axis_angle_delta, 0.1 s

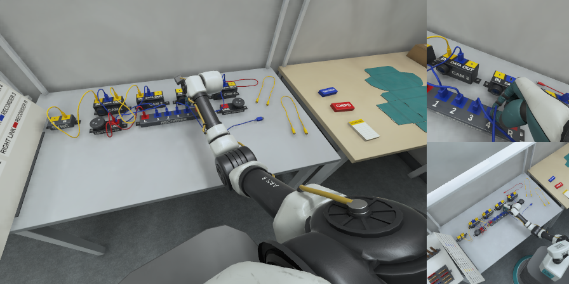R 689 -253 845, 12 33 -94, 96 -29 2, 0, tips 15 38 124, 17 53 126, 7 43 72, -10 40 63, -21 39 57. Base. Head -29 50. Camera 86 -39 1403, 52 -31 -80, -48 -88 3

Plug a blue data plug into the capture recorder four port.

position: -0.4 0.1 -1.7; rotation: 0.02 1.00 0.07 1.1; thumb: 0.4 3.3 -1.7; index: 0.7 -3.3 -1.9; middle: 0.0 0.0 -0.3; ring: 0.0 0.0 -0.3; little: 0.0 0.1 -0.2
base: 0.0 0.0 0.0
